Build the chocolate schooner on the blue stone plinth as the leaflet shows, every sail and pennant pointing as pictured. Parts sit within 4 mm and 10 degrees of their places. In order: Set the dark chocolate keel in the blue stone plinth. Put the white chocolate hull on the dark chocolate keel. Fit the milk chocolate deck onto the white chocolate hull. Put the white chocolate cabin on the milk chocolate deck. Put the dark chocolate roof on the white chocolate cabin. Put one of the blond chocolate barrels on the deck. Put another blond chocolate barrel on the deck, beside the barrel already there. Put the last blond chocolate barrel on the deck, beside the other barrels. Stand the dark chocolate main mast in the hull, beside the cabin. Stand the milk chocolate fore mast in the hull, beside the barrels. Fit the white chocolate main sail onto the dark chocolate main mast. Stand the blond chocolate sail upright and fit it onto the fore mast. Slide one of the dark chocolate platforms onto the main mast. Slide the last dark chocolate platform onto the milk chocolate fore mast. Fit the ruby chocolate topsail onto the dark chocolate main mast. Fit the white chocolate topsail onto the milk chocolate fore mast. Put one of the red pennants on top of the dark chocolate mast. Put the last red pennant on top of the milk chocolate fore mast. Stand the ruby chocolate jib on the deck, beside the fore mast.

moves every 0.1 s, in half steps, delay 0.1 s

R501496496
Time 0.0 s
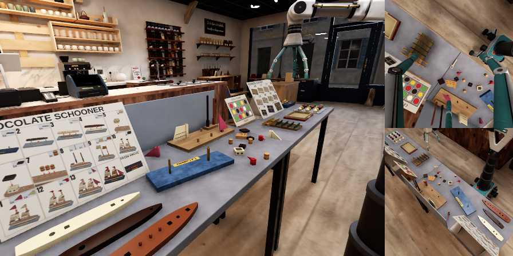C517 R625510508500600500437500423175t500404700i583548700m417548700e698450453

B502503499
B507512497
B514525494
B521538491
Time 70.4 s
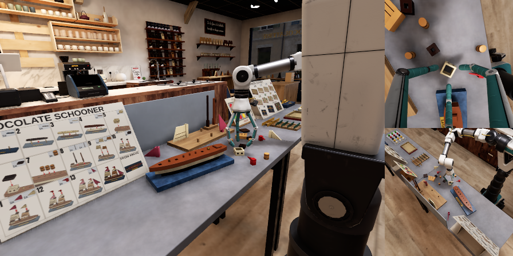C517 R551577456500600500495500400061t500463699i532519699m468518699e636483443

R499498497
hold
R499500497500498500500
R498506496500492500500
R497514493500486500500
R497528493500488500500
R497538493
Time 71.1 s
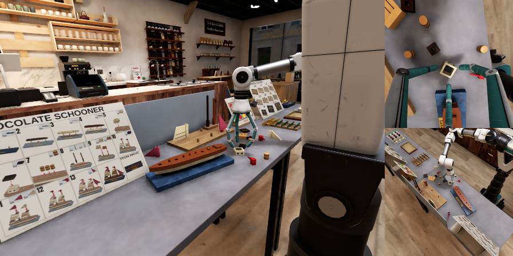C517 R550579455500600500500500400061t500463699i532519699m468518699e635484443

R499540494
R498532496
R499518497
hold
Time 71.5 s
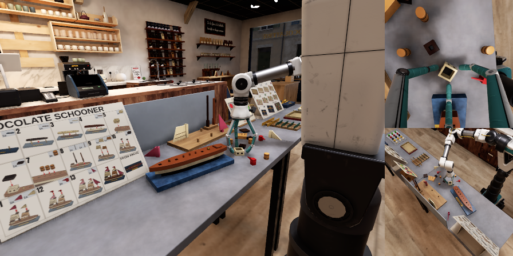C517 R550585455500600500502500400061t500463699i532519699m468518699e634487443

hold
hold
Rt500502500i498499500m502499500
Rt500504500i496498500m504498500
R499498497t500504500
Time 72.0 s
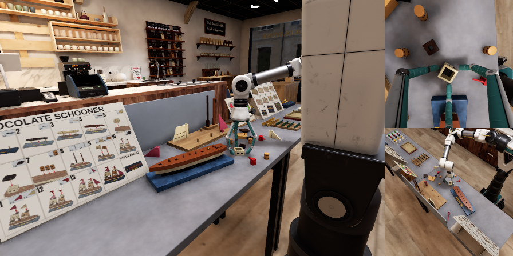C517 R550586455500600500502500400057t500464699i530518699m470517699e634487443

Rt500504500i496497500m504498500
Rt500504500i496497500m504498500
Rt500504500i496497500m504498500
Rt500504500i496498500m504498500
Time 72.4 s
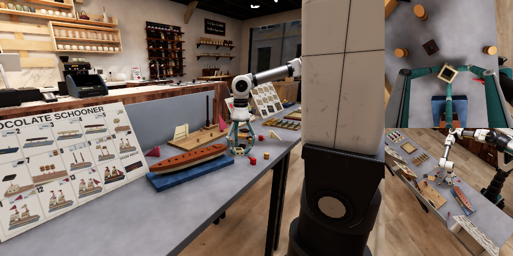C517 R550586455500600500502500400046t500470699i526514700m474515699e634487443

Rt500504500i499500500m499500500
Rt500502500i496498499m503498499
Rt500505499i491495498m509495498
Rt500508498i486492496m515492496
Rt500509497i485492496m515492496
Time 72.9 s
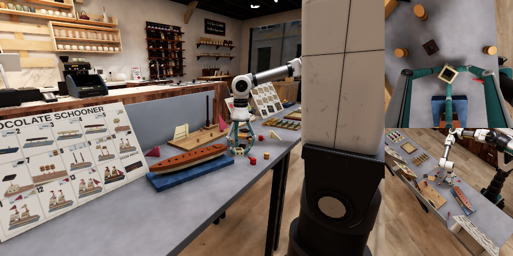C517 R550586455500600500502500400042t500473699i524513699m476513699e634487443

R499496497i485494496m514493496
R499484497500498500500m514494496
R499466497500496500500
R494440494500490500500m515494496
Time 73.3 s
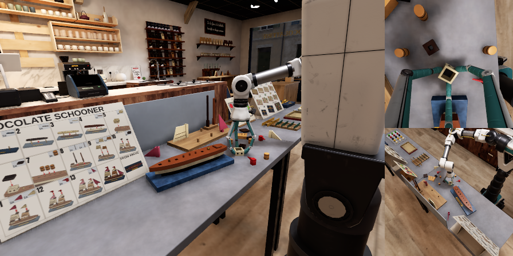C517 R550585455500600500503500400041t500474698i524513699m476513699e634486443

R487418487500480500500
R467402474500468500500e492480509
R449400461500458500500e470492517
R426412449500452500500e448506526
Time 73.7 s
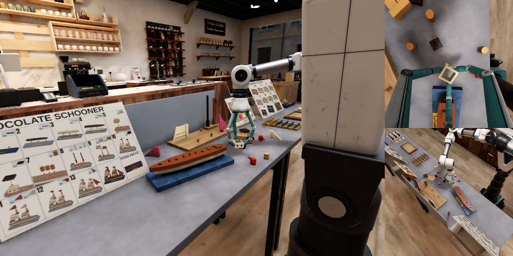C517 R547572453500600500515500401041t500474698i524513699m476514699e633483444

R415428439500452500500
R412444440500458500500
R418456443500464500500
R433466453501474498500
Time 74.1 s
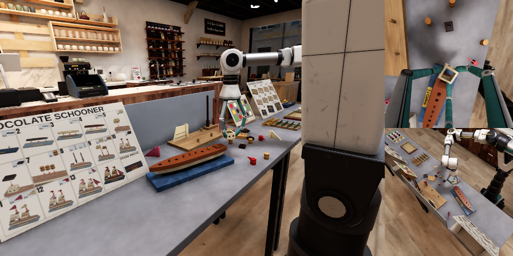C517 R533560443500600500541500409041t500474698i524513699m476514699e620487450

R448478463501480498500
R465492473500486500500t500506499i484494496m516495496
R477506481500490500500
R489514488500494500500
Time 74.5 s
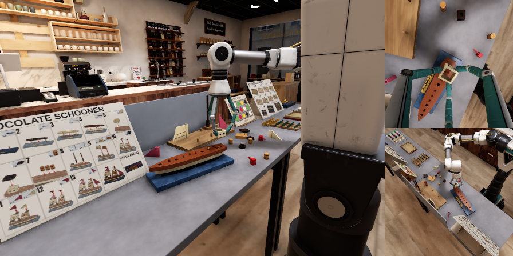C517 R524557438500600500552500414041t500474698i524513699m476514699e611490452

R495516492500496500500
R499512497
Ri484495496
hold
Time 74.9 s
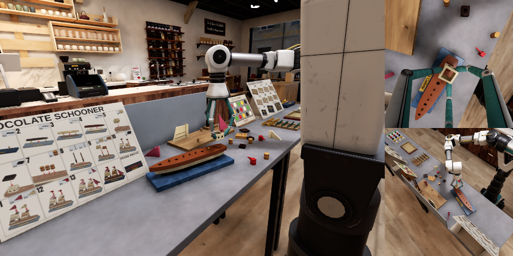C517 R523560437500600500554500416041t500474698i524513699m476514699e610491452

hold
R499508497
R500518500
R499526502
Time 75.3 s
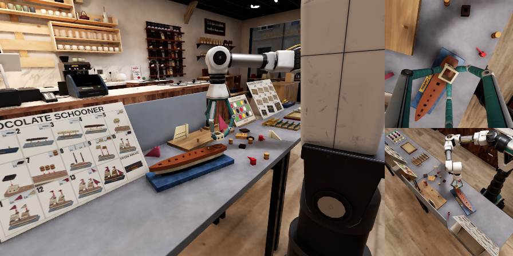C517 R523561437500600500554500416041t500474698i524513699m476514699e610492452

R499524502500498500500
R498518499
R499512497
hold
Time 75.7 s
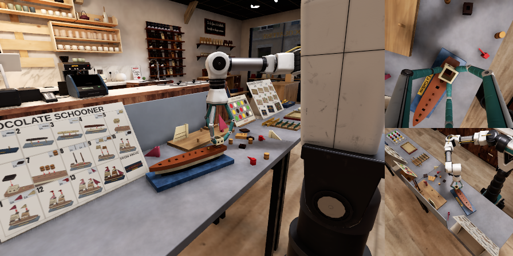C517 R523565438500600500555500416041t500474698i524513699m476514699e610493451

hold
Rt500505499i483496495
hold
hold
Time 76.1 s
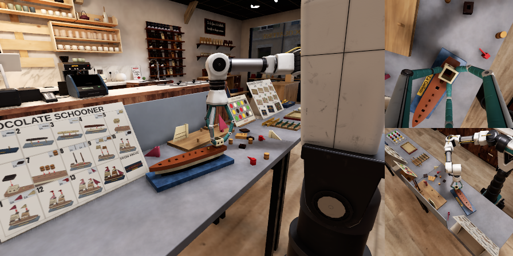C517 R523566438500600500555500416041t500474698i524514699m476514699e610493451

R501498498
Ri484495496m516496496
R501500498499500497500
R499502497
R499504497i484496496
R499506497
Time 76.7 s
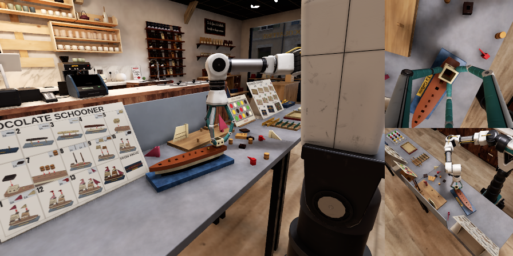C517 R523566438501600500555499416041t500474698i524514699m476514699e610493451

R499506497
R499506497
R499506497t500504500
R499506497
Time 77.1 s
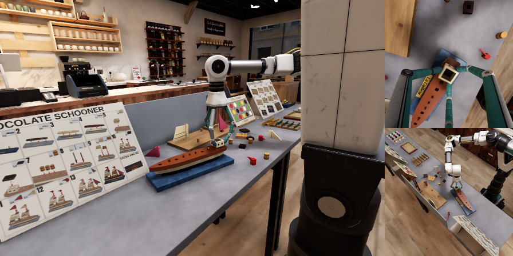C517 R523568438501600500555499416041t500474698i524514699m476514699e610494451

R500506496
Rt500504499
hold
hold
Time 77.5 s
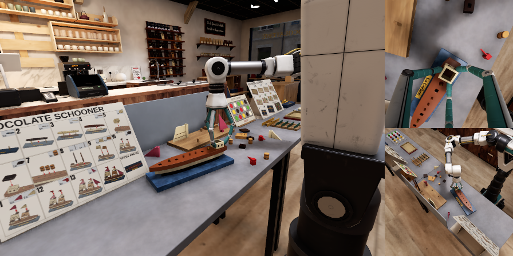C517 R523569438501600500555499416041t500474699i524514699m476514699e610494451

R499498497t500503499i488497497m512497497
Rt500501500i496499499m504499499
Rt500499500i501500500m499500500
Ri501501500m499501500
Rt500498500i501501500m499501500
Rt500497500i501501500m498501500
Rt500494500i504503500m495503500
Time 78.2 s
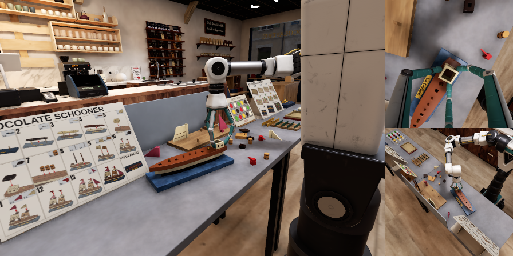C517 R523569438501600500555499416047t500471699i526515699m474516699e610494451

Rt500489500i509505500m491505500
Rt500489500i509505500m491505500
hold
hold
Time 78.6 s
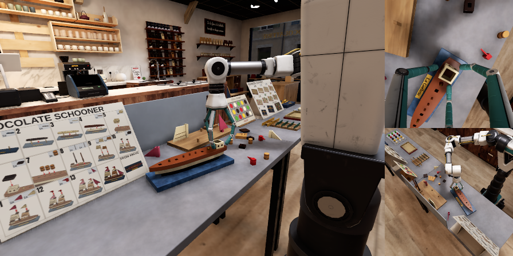C517 R523569438501600500555499416069t500459699i535520699m464521699e610494451

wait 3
R501494498
R499482497
R501464498
R504440505500504500500
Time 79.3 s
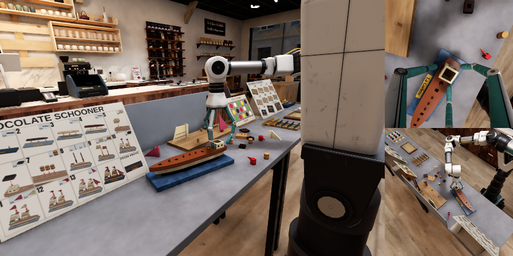C517 R523567438501600500555499416070t500459699i536521699m464521699e610494451

R513428517500510500500
R527438543500516500500
R542464569500518500500
R556492595500522500500
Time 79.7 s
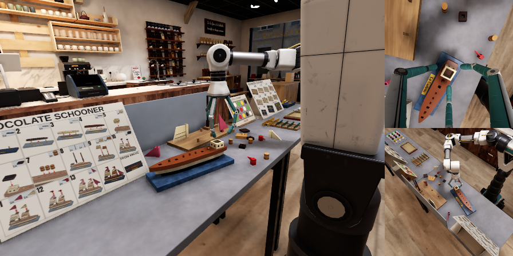C517 R527557444501600499548499412070t500459699i536521699m464521699e614489451

R564510609502524501500
R570518615502526501500
R571520616502526501500
R572520619502528501500
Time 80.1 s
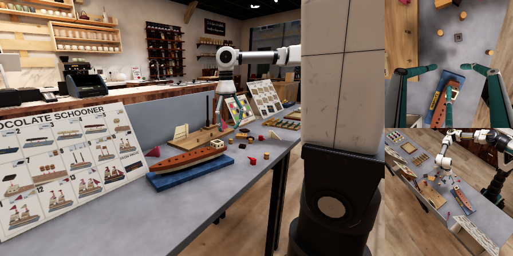C517 R538559463501600499535499406070t500459699i536521699m464521699e625485448

R572522619502530501500
R572522619503532499500
R571522616503532499500
R571522616503530499500
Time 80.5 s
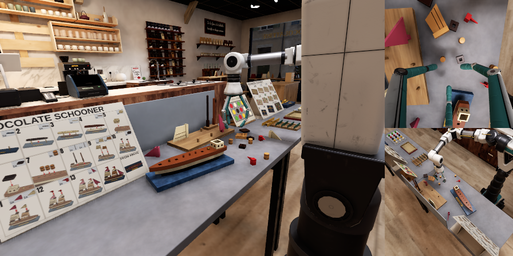C517 R550564484500600499517499402070t500459699i536521699m464521699e630483446

R571522616502530501500
R570520617502530501500e490502505
R570520617502528501500
R570520617503526499500
